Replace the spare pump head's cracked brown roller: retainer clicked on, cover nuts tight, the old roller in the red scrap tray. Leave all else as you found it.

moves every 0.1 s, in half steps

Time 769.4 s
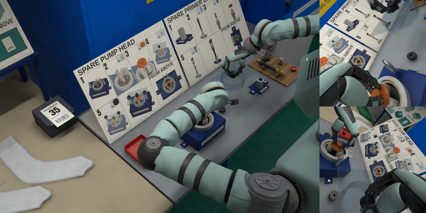C546 R561752535500600500401500511014t512525604i520551605m505552605e657704537 L531767498500600500533501406010t512472604i520452605m505449605e490722419

L499518498t502485495i498507497m500507497
hold
L499516498
L499510498
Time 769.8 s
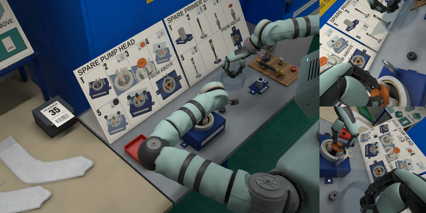C546 R561752535500600500401500511014t512525604i520551605m505552605e657704537 L531767498500600500533500406009t512472604i519452605m504448604e490722419

L499502498
L499496498
L499492496
L500490496
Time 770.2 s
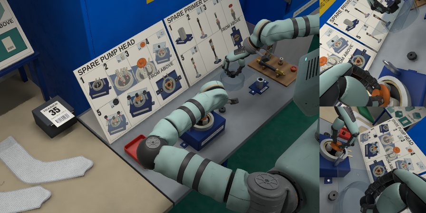C546 R561752535500600500401500511014t512525604i520551605m505552605e657704537 L530766499500600500533500406010t513472604i519451605m505449604e490721419

L501488497
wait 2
L501494497t501488496i499505498m500505498
L501496497t500496499i500502499m500502499
Lt500501500i500499500m500499500
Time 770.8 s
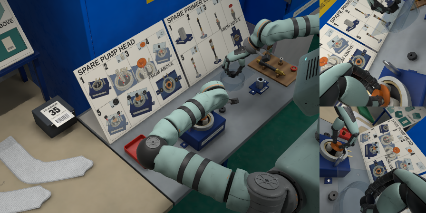C546 R561752535500600500401500511014t512525604i520551605m505552605e658704537 L531766499500600500533500406011t512473604i520451605m505448605e490721419

Lt500501500i500499500m500499500
Lt500502500i500498500m500498500
Rt502516495 Lt500502500i500498500m500498500
Lt500506500i500493500m500494500
Li500493500m500495500
